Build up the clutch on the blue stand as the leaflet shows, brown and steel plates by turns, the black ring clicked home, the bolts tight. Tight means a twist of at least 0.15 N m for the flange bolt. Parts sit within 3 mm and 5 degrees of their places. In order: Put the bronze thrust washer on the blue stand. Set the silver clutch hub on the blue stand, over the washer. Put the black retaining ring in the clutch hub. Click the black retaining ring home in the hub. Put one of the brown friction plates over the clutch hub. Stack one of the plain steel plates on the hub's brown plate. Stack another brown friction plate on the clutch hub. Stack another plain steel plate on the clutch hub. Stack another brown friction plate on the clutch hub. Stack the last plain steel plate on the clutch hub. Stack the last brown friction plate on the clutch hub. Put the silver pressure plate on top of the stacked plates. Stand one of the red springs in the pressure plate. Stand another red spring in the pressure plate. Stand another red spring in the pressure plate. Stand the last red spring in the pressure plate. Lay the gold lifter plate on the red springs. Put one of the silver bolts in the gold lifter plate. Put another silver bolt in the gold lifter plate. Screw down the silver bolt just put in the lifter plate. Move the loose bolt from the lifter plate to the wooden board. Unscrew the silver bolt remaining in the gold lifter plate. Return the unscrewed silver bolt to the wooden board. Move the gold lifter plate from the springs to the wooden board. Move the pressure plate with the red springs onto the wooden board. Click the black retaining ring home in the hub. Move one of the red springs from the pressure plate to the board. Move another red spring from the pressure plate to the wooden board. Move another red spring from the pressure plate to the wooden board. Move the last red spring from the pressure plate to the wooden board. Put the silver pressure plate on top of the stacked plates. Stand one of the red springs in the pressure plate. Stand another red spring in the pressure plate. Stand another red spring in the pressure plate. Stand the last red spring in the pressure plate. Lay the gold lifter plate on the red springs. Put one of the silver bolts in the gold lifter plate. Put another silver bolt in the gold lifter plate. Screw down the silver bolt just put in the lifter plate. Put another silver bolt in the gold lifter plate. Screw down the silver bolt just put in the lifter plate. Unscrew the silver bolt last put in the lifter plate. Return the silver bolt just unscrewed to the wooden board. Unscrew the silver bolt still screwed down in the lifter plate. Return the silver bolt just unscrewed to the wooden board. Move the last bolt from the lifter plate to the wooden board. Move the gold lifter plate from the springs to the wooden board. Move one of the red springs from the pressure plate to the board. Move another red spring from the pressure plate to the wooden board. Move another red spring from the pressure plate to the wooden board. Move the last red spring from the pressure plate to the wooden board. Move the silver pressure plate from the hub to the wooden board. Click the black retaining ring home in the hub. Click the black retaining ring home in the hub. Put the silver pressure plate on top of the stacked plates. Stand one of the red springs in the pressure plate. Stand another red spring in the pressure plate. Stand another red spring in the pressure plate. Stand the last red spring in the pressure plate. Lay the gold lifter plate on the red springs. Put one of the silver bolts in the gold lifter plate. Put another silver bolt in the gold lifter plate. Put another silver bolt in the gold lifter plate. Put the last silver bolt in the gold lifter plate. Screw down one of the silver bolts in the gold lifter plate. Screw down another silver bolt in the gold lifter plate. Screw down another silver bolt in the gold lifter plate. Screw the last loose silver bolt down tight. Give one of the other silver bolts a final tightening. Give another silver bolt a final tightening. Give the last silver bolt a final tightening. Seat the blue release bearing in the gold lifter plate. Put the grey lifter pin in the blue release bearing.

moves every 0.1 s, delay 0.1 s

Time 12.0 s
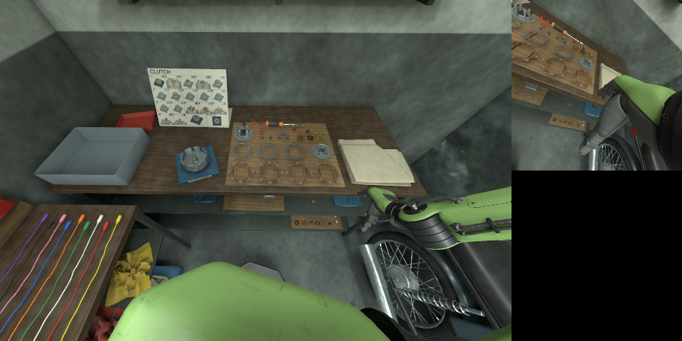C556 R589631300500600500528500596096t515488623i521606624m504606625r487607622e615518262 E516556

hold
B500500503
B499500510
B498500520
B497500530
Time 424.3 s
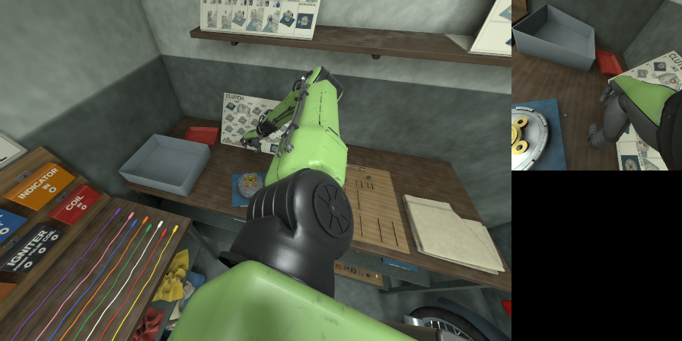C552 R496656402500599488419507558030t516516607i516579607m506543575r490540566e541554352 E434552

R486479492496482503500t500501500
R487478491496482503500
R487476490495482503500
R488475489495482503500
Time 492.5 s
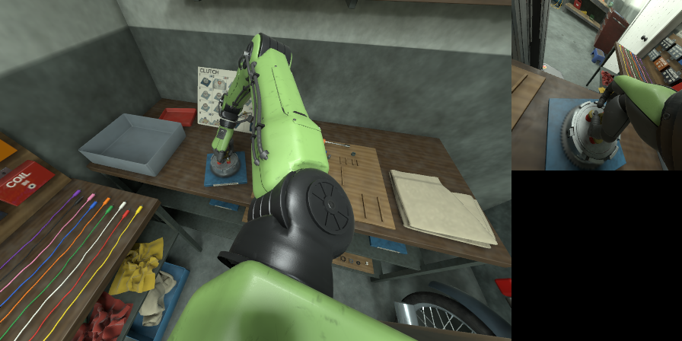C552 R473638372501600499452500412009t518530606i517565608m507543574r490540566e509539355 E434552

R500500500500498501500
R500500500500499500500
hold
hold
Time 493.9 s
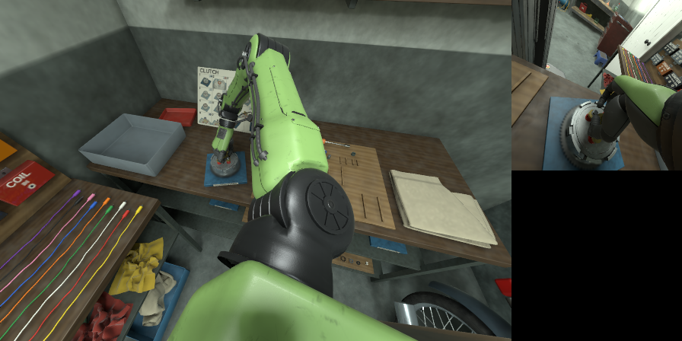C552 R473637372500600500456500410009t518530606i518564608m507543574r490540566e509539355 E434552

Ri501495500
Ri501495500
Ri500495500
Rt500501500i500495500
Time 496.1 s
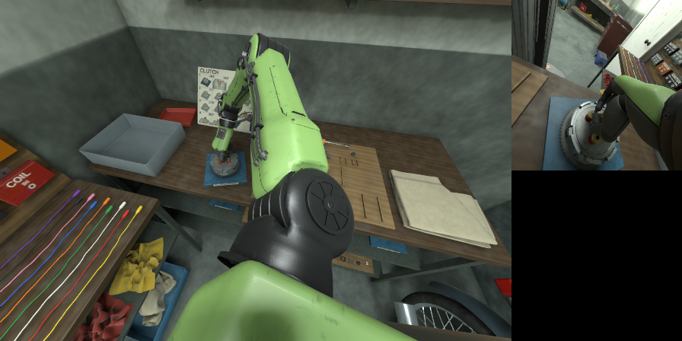C552 R473637372500600500456500410000t518535607i519555608m507544563r490543556e509539355 E434552

Rm500500503
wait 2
Rt500503498i500498498r500500501
Rt500499500i500504500m500500502r500500502
Rt499498500i501505500r500500503
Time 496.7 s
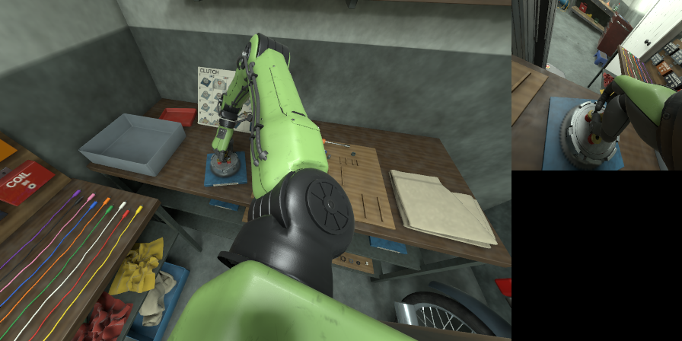C552 R473637372500600500456500410000t518534607i519555608m507544567r490542559e509539355 E434552

Rt497498500i504504500m500500503
Rt493499500i507500500r500500502
Rt492501500i508497500m500500502
Rt493502500i504496500m500500502r500499502
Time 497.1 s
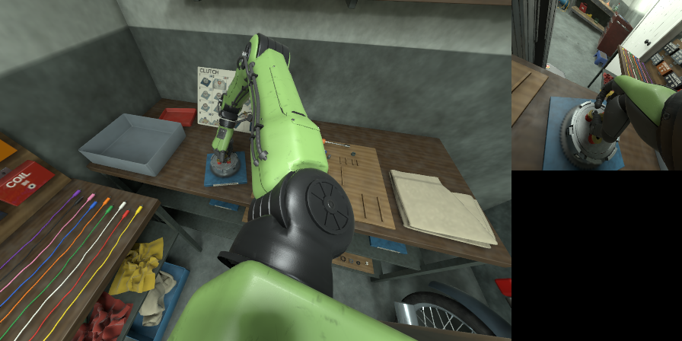C552 R473637372500600500456500410004t515533606i523560608m507544570r490542562e509539355 E434552

Rt498504500i500495500
Rt503506499i497493499
Rt506508498i496492497m500500501r500500501
Rt506505499i497495498
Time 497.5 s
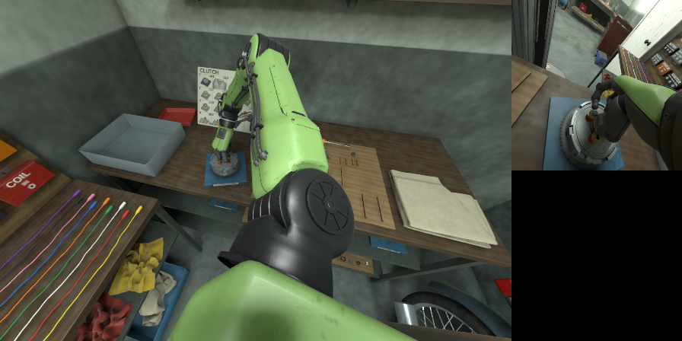C552 R473637372500600500456500410000t510537606i526554608m507544572r490541564e509539355 E434552

hold
Ri496496497m500500501
Rt505504498
Rt506504497i496496497
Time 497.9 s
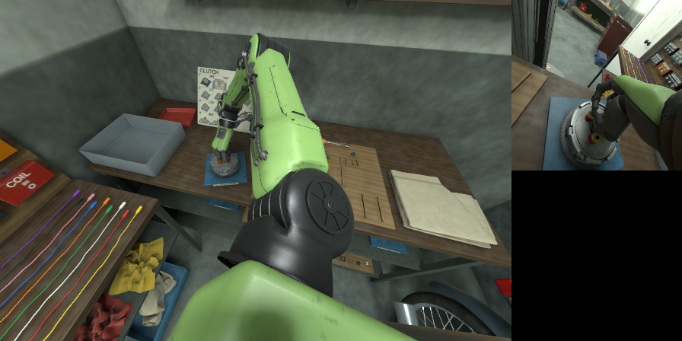C552 R472637372500600500456500410000t512537607i525553609m507544573r490541565e508539355 E434552

Rt506504497i496495497r500500501
Rt506505497
Rt505505497i498495497
Rt505506497
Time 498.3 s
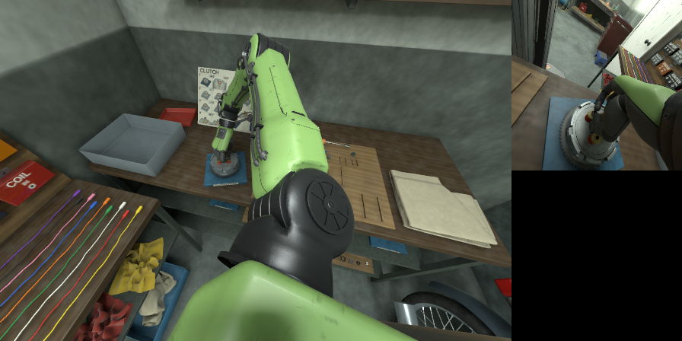C552 R472637372500600500456500410000t516535607i520555609m507544573r490541565e508539355 E434552

Rt503499499i499501500
Rt502498499i499504500
Rt501497499i499506500
Rt498497500i501505500
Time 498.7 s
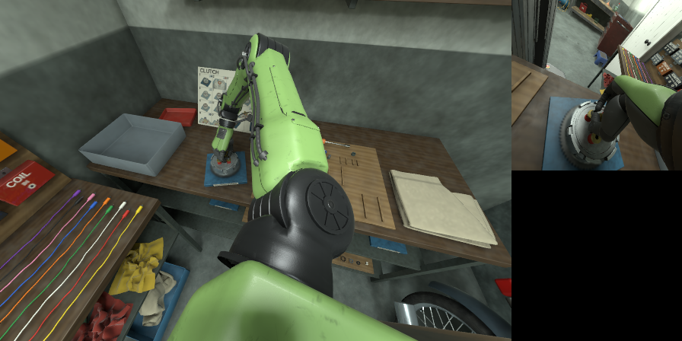C552 R473637372500600500456500410000t520535607i519556609m507544573r490541566e509539355 E434552

Rt494499500i506501500
Rt490501500i509498500
Rt490502500i508496500
Rt494503500i503496499
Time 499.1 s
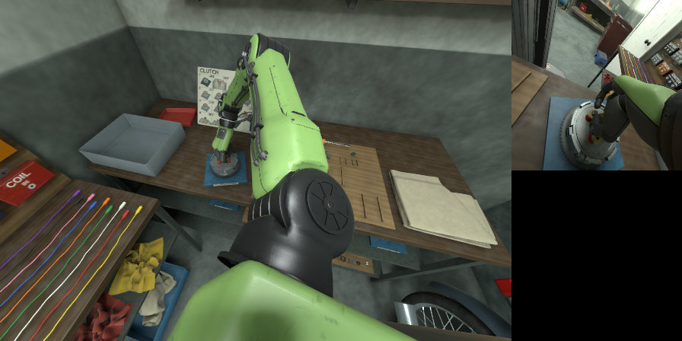C552 R473637372500600500456500410004t514533606i524559609m507544573r490541566e509539355 E434552

Rt501505499i499494498
Rt505507499i496492498
Rt506506499i496493498
hold
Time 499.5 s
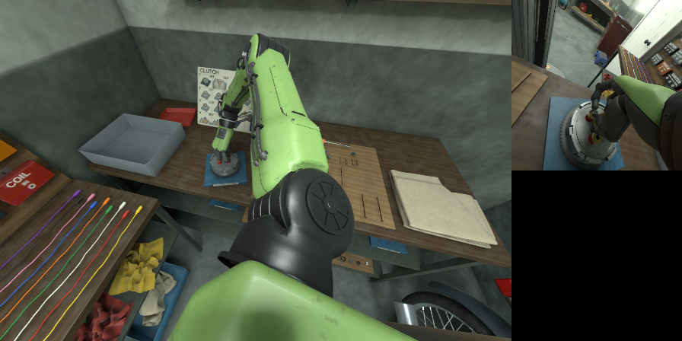C552 R473637372500600500456500410000t511537606i526553608m507544573r490541566e509539355 E434552

Rt505504498i496495497
Rt505504498
Rt506504497i496495496
Rt506505497i496495496
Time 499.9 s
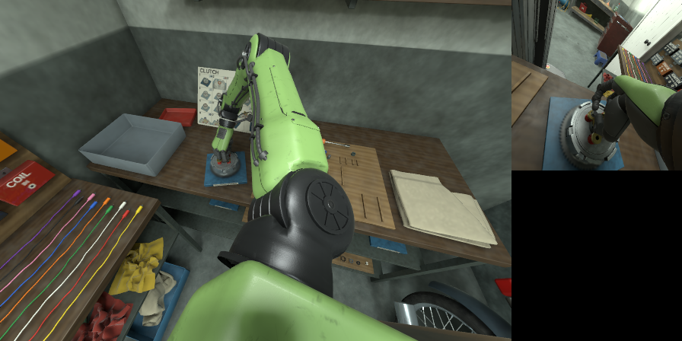C552 R472637372500600500456500410000t513536607i525554609m507544573r490541566e508539355 E434552

Ri496495497
Rt505505497i497495497
Rt505506497
Rt503499500i499501500
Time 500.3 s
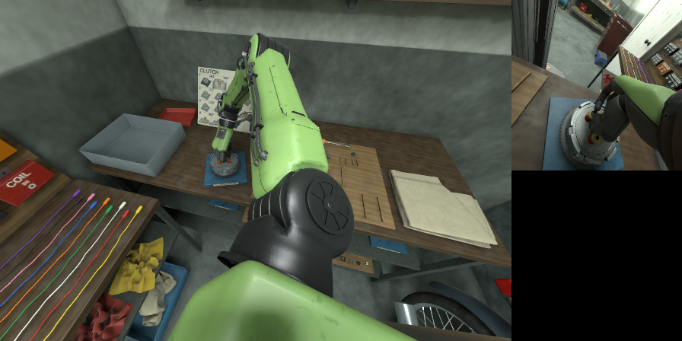C552 R472637372500600500456500410000t517535607i520555609m507544573r490541566e508539355 E434552

Rt502498499i499503500
Rt502497499i499506500
Rt500497500
R500500499t496499500i504502500
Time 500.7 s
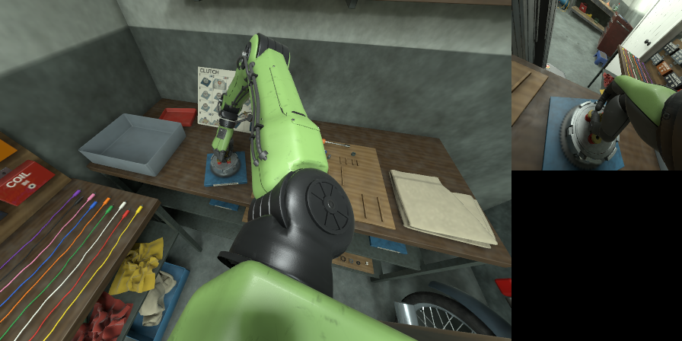C552 R473637372500600500456500410002t520534606i519557609m507544573r490541566e509539355 E434552

Rt491500500i508499500
Rt489502500i509496500
Rt492502500
Rt498504500i500495499
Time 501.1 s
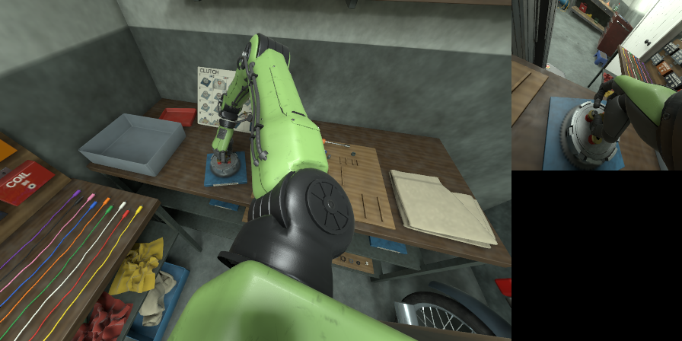C552 R473638372500600500456500410003t512533606i526559609m507544573r490541566e509539355 E434552

Rt503507499i496493498
Rt505508498i495492497
Rt505505499
Rt505504498
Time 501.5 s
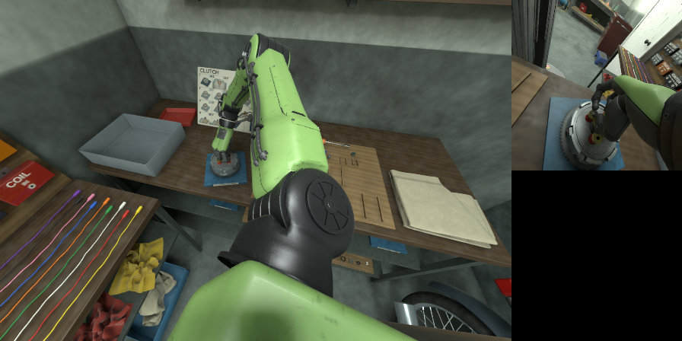C552 R473638372500600500456500410000t510537607i525553608m507544573r490541566e509539355 E434552

Rt506504498i497495497
Rt506504498i496495497
Rt507504497
Ri496495496
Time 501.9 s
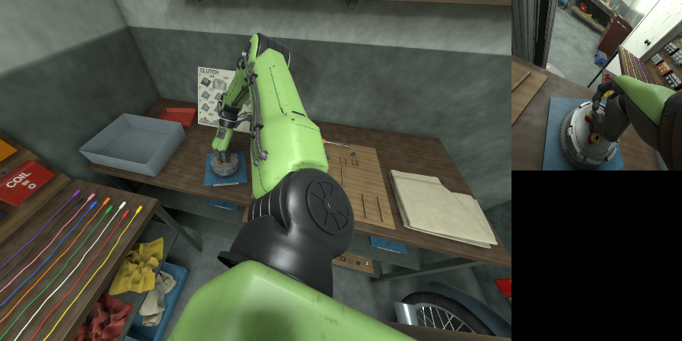C552 R472637372500600500456500410000t512536607i524554609m507544573r490541566e509539355 E434552

Rt506505496
Rt505506497i498495497
hold
Rt502499500i499502500
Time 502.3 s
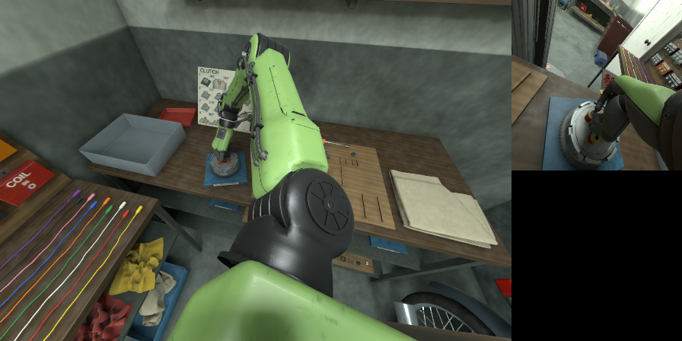C552 R472637372500600500456500410000t517535607i519554608m507544573r490541566e509539355 E434552

Rt503498499i500505500
Rt502497499i499506500
Rt498498500i502504500
Rt492499500i506501500
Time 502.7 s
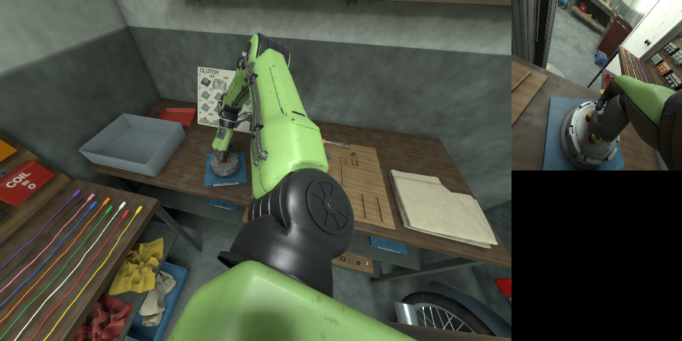C552 R473638372500600500456500410003t520533606i518558608m507544573r490541566e509539355 E434552

Rt489501500i509497500
Rt490502500
Rt496503500i503495499
Rt502506499i498493498
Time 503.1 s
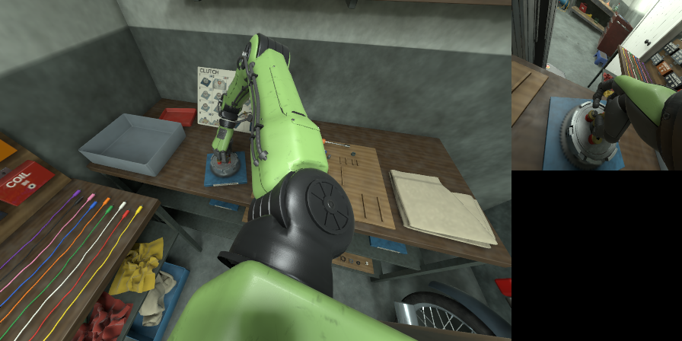C552 R473638372500600500456500410002t510533606i527558609m507544573r490541566e509539355 E434552

Rt506508499i496492498
Rt506506499i496494498
hold
Rt505504498
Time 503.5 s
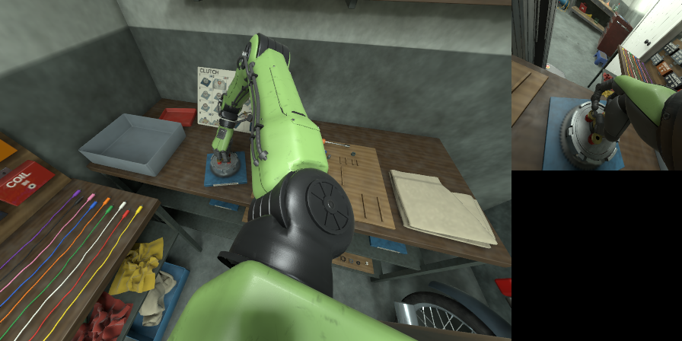C552 R472637372500600500456500410000t511537607i526553609m507544573r490541566e508539355 E434552

Rt505504498i496495497
Rt506504497
Rt506504497i496496497
Rt506505497i497495497
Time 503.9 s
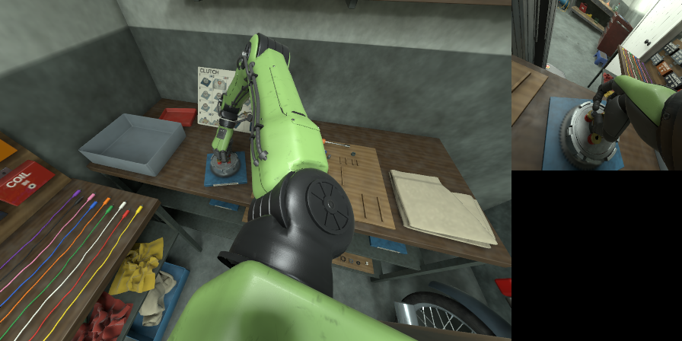C552 R472637372500600500456500410000t514536607i523554609m507544573r490541566e508539355 E434552

Ri497495497
Rt505506497
Rt502499499i498501499
Rt502498499i499504500
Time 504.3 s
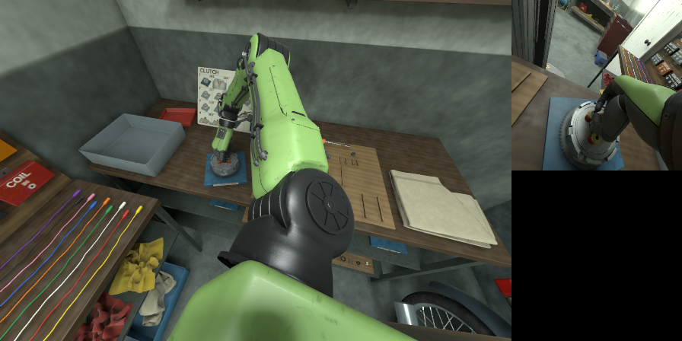C552 R472637372500600500456500410000t518535607i519554609m507544573r490541566e508539355 E434552

Rt502497499i500506500
Rt499498500
Rt495499500i505502500
Rt490501501i508498500
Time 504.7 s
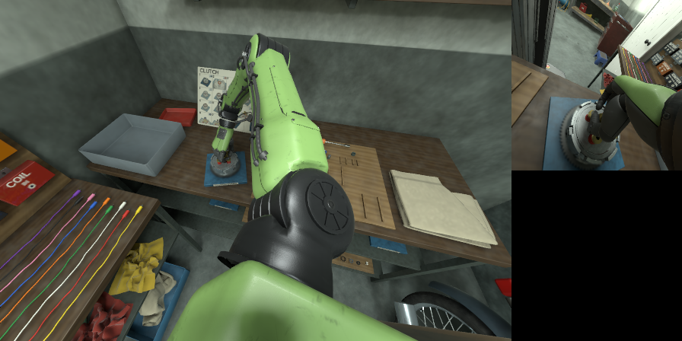C552 R473638372500600500456500410004t520533606i518560609m507544573r490541566e508539355 E434552

Rt489502500i508496500
Rt493503500i504496500
Rt499505499i500494499
Rt503507499i497493498
